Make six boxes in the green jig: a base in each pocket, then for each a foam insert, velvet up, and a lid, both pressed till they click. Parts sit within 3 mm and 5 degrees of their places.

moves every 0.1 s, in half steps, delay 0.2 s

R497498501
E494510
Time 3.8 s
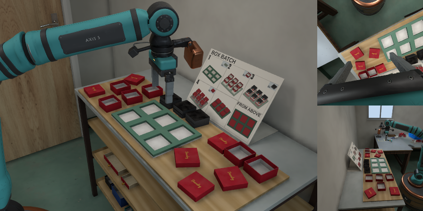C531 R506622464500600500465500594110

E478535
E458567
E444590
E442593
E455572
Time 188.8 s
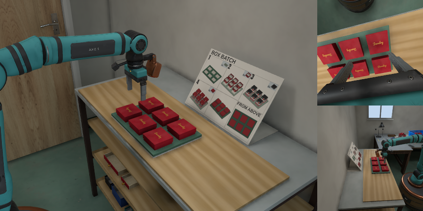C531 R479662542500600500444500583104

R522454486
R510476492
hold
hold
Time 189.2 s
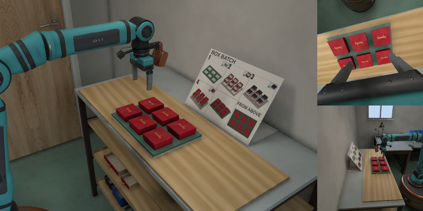C531 R485650539500600500444500583104

hold
R497526486500500500496
R498556472
R496590456
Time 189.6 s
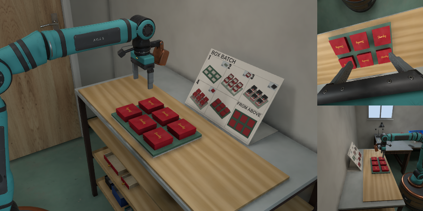C531 R486649539500600500444500583104

R496610446
R496620442
R495622441
R494606448
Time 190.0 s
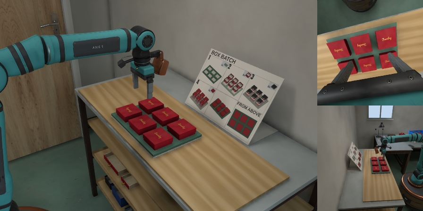C531 R486661533500600500444500583100

R495586458
R496552473
hold
R499506494
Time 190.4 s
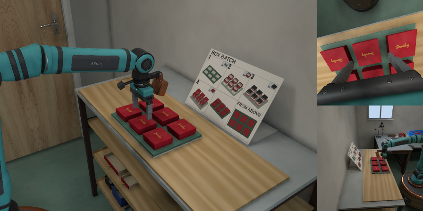C531 R485679525500600500444500583100

hold
hold
R500518500
R500538500
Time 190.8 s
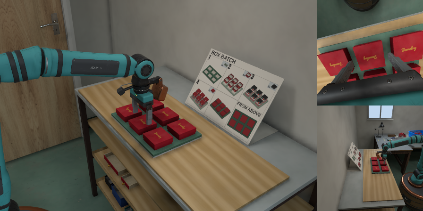C531 R485682523500600500444500583100

R500546500
R498538499
hold
R498508499
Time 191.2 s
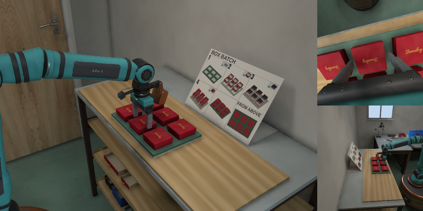C531 R485688524500600500444500583100

hold
hold
hold
hold
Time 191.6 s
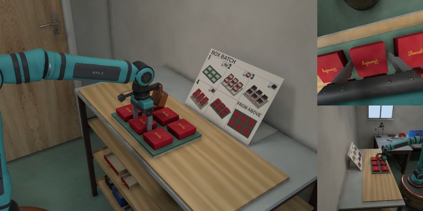C531 R485690524500600500444500583100

R499496497500500500485
hold
hold
R498498499
hold
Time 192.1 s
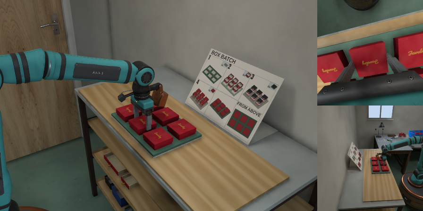C531 R485690523500600500444500583088

hold
R498496499
R498492499
R498488499
R498482499
R498476499
R498470499
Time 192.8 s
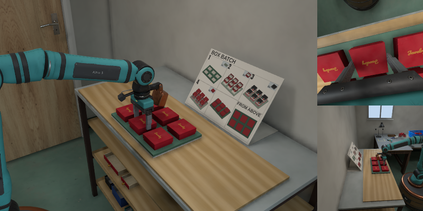C531 R485689524500600500444500583088

R498462499
R498458499
R499462497
R499474497
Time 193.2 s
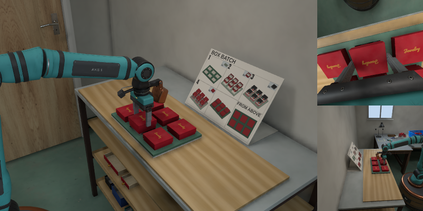C531 R485684524500600500444500583088

hold
R498494499
hold
hold
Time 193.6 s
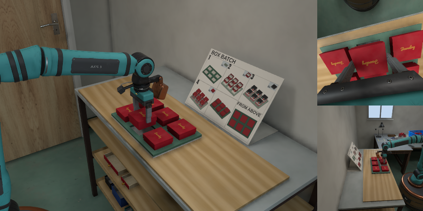C531 R485681523500600500444500583088

R498512499
R498524499
R498532499
R498528499
R498524499
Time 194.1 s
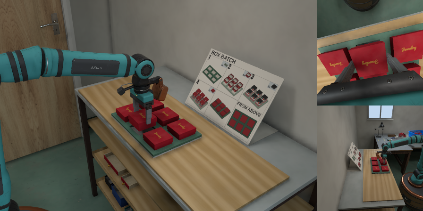C531 R485683523500600500444500583088

R498518499
R498518499
R498516499
R498512499
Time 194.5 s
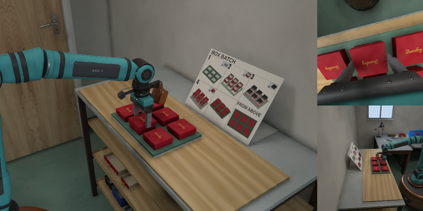C531 R485687524500600500444500583088

R498508499
hold
hold
hold
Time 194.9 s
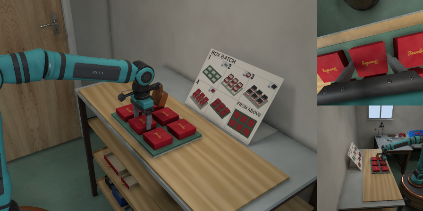C531 R485690524500600500444500583088

hold
R499498497500500500496
R499498497500500500509
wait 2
R498494499
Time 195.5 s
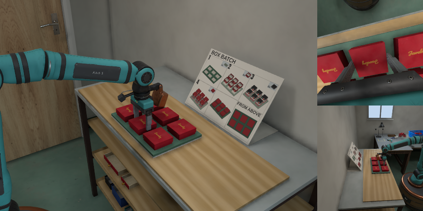C531 R485690523500600500444500583088

R498490499
R498484499
R498480499
R498474499
R498466499
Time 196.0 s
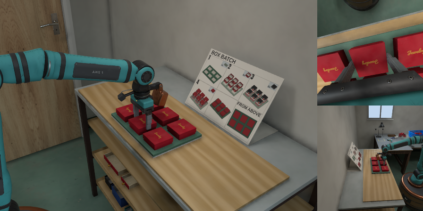C531 R485689523500600500444500583088

R498460499
R498456499
R498468499
R498480499
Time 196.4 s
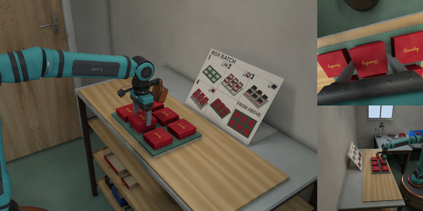C531 R485684523500600500444500583088

hold
hold
hold
R499512497
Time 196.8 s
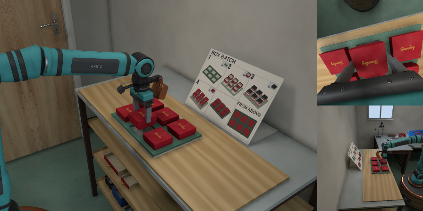C531 R485681524500600500444500583088

R499524497
R498532499
R498530499
R498524499
R498520499
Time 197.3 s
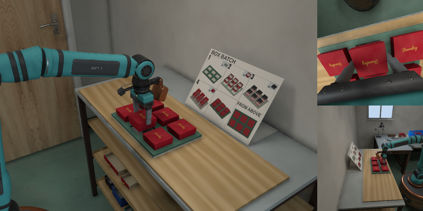C531 R485684523500600500444500583088

R498516499
R498516499
R498512499
R498508499
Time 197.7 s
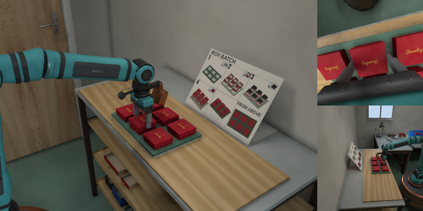C531 R485688523500600500444500583088

hold
hold
hold
R499498497501500498510
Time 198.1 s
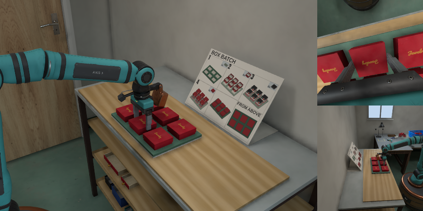C531 R485690524500600500444500583088

R499498497501500498507
hold
R498498499
R498496499
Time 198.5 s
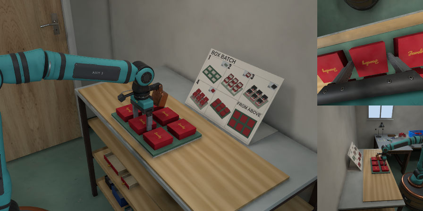C531 R485690523500600500444500583098

R498482499
R498468499
R498468499
R498478499
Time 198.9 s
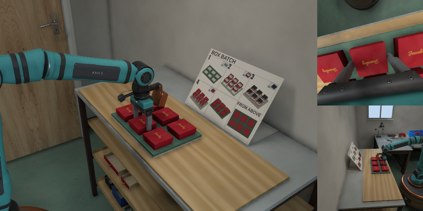C531 R485689523500600500444500583095

hold
hold
hold
R498498499500500500463
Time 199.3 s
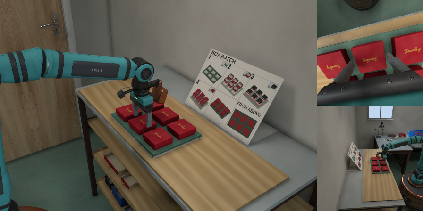C531 R485686523500600500444500583095

hold
hold
hold
hold
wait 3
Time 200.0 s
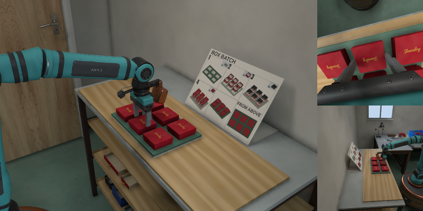C531 R485686524500600500444500583074

hold
R498502499
R498508499
R498516499
R498520499
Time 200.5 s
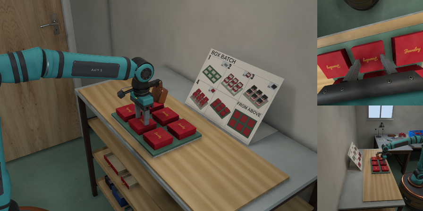C531 R485686524500600500444500583058

R498524499
R498528499
hold
R498528499
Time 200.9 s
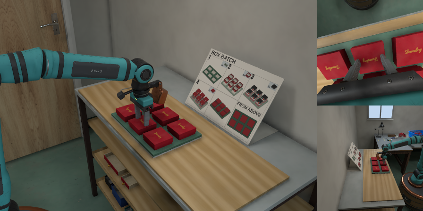C531 R485687524501600500444500583058

hold
R498524499
R498506499
R498486499
R498482499
R498482499
hold
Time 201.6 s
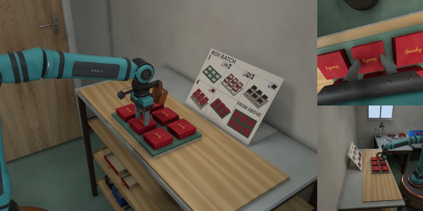C531 R485687524500600500444500583058

hold
hold
hold
R498496499500500500540
hold
